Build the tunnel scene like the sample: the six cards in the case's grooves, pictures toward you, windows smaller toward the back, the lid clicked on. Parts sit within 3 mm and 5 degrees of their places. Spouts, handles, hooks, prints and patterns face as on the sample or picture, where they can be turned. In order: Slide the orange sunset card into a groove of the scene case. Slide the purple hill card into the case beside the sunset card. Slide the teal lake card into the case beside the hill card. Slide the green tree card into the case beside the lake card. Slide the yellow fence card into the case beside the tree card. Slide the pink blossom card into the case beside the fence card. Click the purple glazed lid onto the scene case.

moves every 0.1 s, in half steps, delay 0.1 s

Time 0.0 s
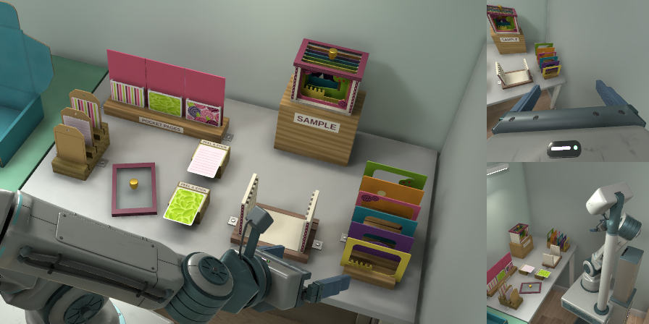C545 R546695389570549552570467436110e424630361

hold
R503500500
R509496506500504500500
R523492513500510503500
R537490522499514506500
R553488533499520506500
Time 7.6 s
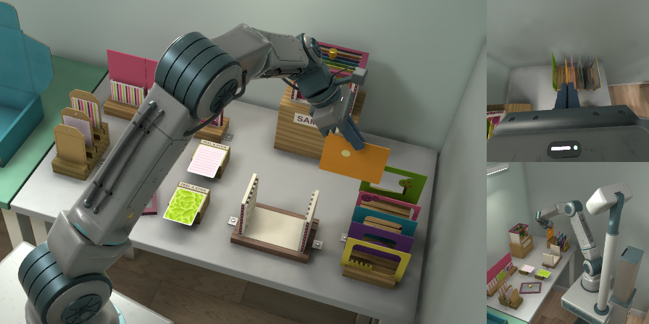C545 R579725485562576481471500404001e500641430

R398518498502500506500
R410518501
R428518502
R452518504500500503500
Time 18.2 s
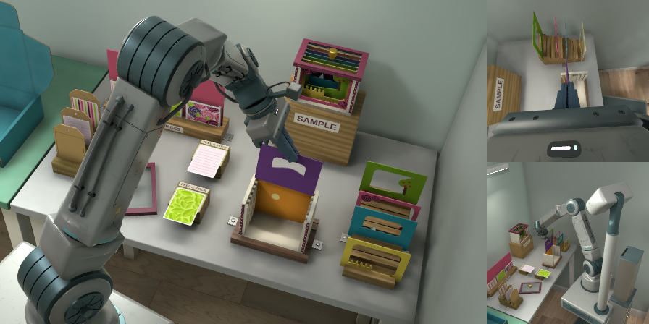C545 R549733482556581483470500404002e489633426

R500512500
R502510499502500499500
R502508499500500497500
R500510500
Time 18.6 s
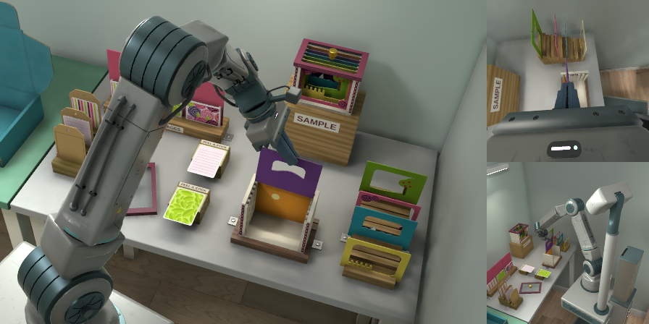C545 R549735482556581483470501405002e489634427

R498512501499500498500
R500512500
R499510498
R499508498
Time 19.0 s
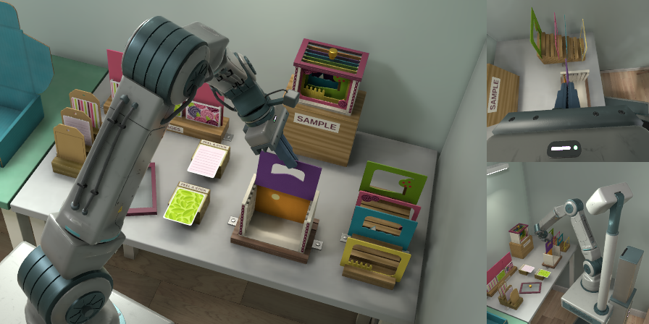C545 R549737482557580483470501404002e490635428

hold
hold
hold
R500510500499500498500
R498522501499500496500
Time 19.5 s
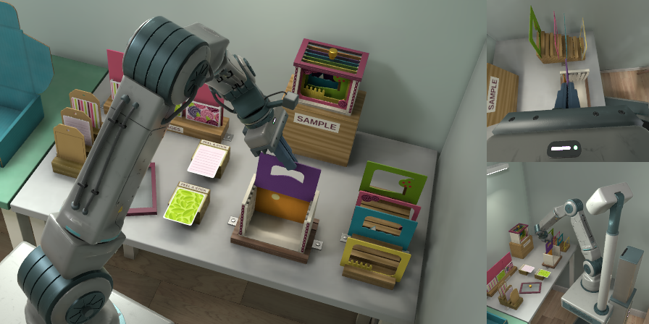C545 R549738482557580483470501404002e490635429

R497538502499500496500
R496550501499500496500
R497564500
R498570501
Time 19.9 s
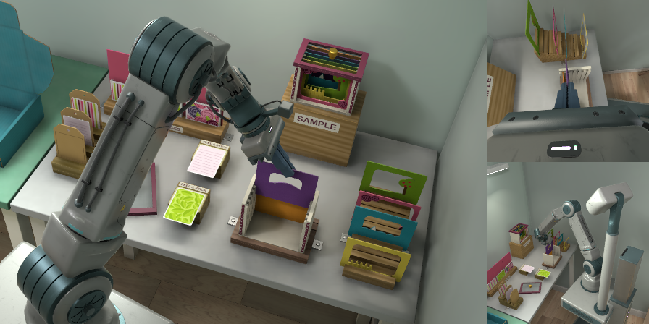C545 R548746482559578482470501405002e492638433

R500560500
R500546500
R498532501
R500522500
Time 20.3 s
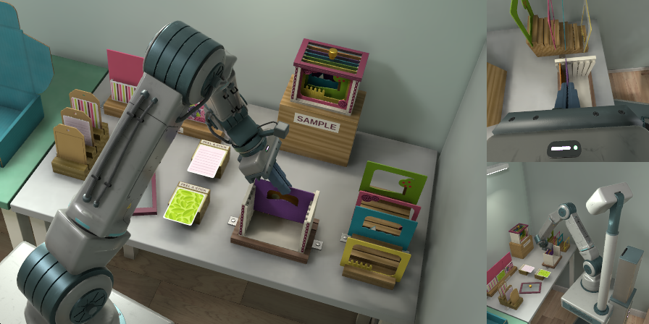C545 R548758483560578482470501404002e496644440

R500512500
hold
R500500500
hold
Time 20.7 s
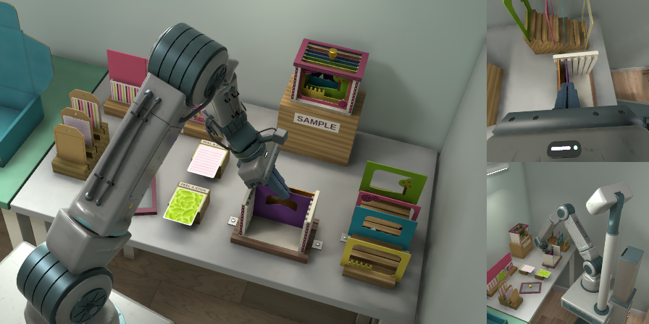C545 R548762483560578482470501405002e497646442

R500500500500500500510
R499500498500500500506
hold
hold
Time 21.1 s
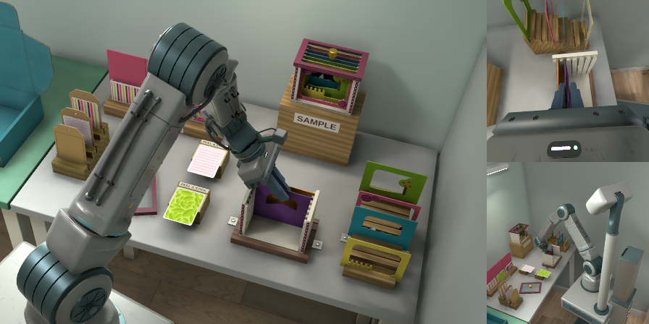C545 R548762482560578482470501404005e497646442

hold
hold
hold
R508488497
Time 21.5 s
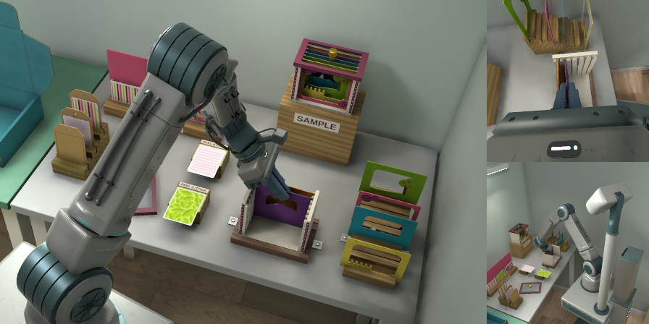C545 R548762482560578482470501404005e497646442

R516478495
R524466492
R534462489500500500508
R553458484e512486466
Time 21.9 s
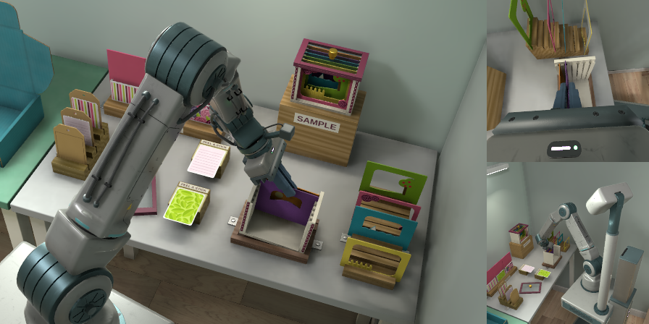C545 R552756481560578482471501404005e496644439

R573462477
R592472472500500497500
R603484469502500496500
R609494467
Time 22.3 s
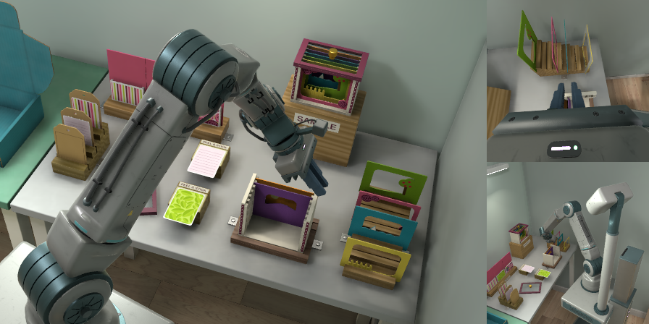C545 R569749476561577482471501404013e500642432

R607500469503500498500
R598502470
R585502473
R563502480
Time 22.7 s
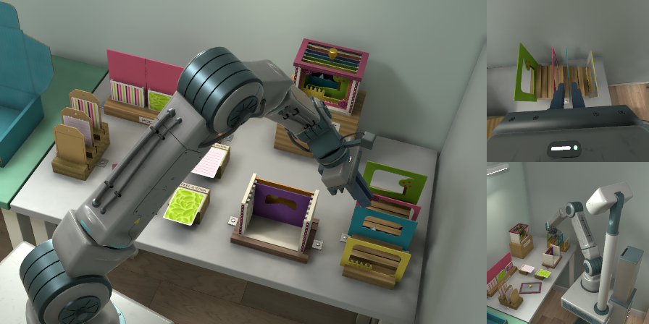C545 R590749469561577483470503405013e509647429

R539502488
R518500497
hold
hold
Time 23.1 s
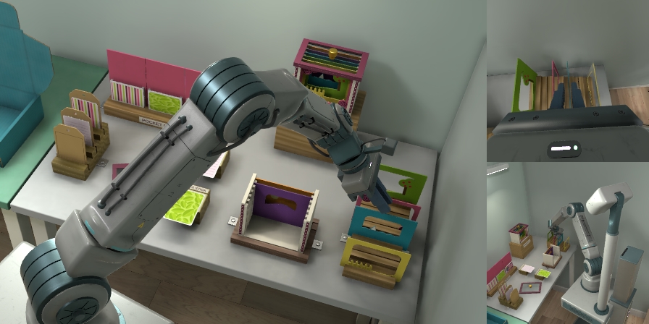C545 R598750467562577483471503404013e513650427

hold
hold
R503506498
R509514496
R512526496
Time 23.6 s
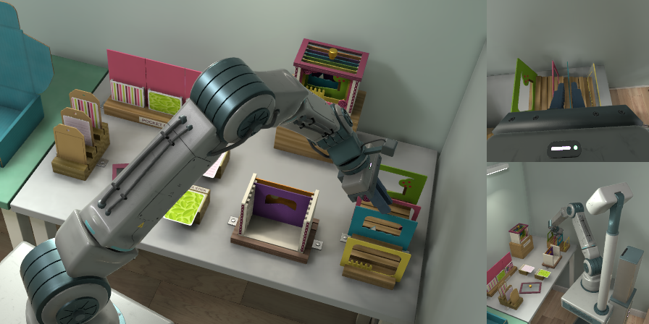C545 R598750467562577484471503404013e513650427

R513532497
R509530498
R504522499
R500512500
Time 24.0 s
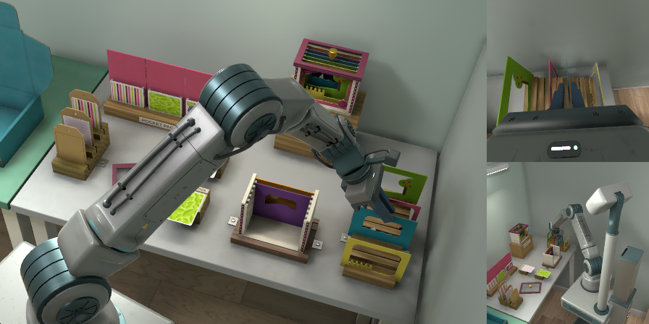C545 R601756466562577483471503404013e516653429

hold
hold
R499500498500500500487
hold
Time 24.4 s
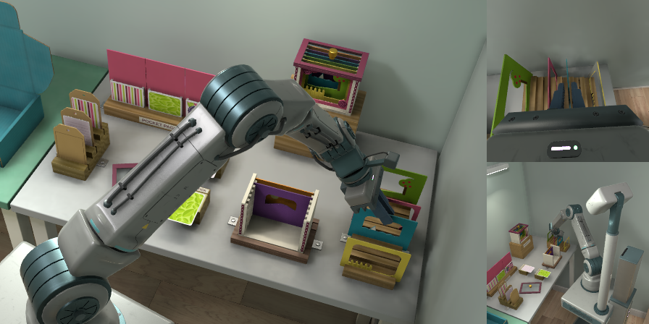C545 R601758466562577483471503404013e517654430

hold
hold
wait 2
R500486500
R500470500
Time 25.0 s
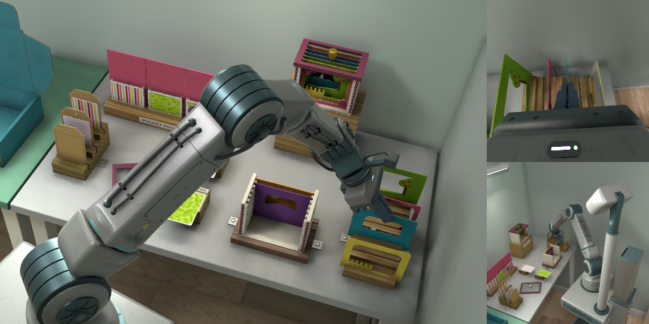C545 R600757466562577483471503404002e517654430

R493454500e488478481
R485442504e480470480
R472422509e464458480
R455410514e453452478
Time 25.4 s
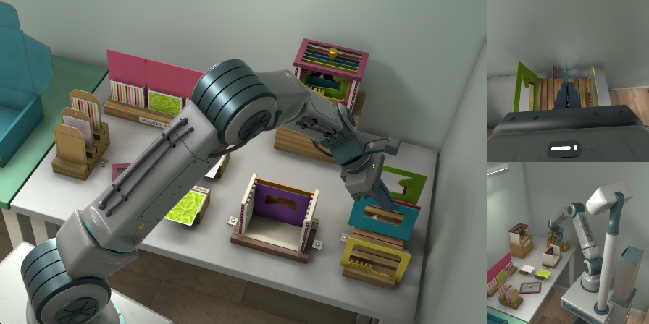C545 R598747467562577483470503405002e514650426

R433418518e445450481
R413436521500502503500
R398462525498502504500
R391484525498500504500
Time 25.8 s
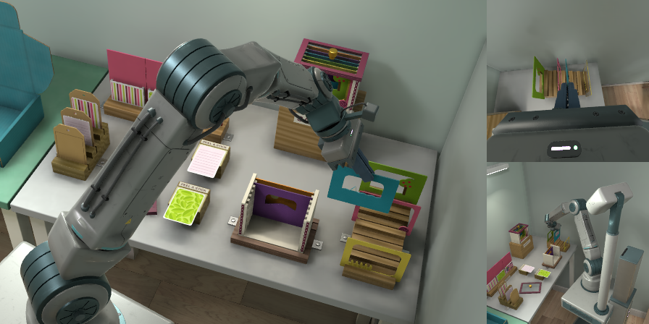C545 R583731471561577483470503405002e502639422

R389498527499500506500
R388500525498500507500
R399502522499500506500
R415506520499500506500
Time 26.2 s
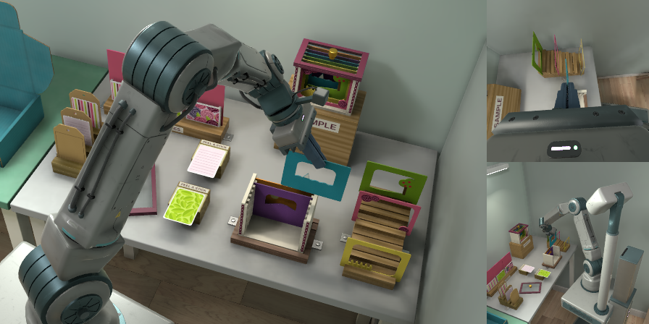C545 R559730477558579483470501404002e491633423

R443512514
R466516508
R486512505
hold
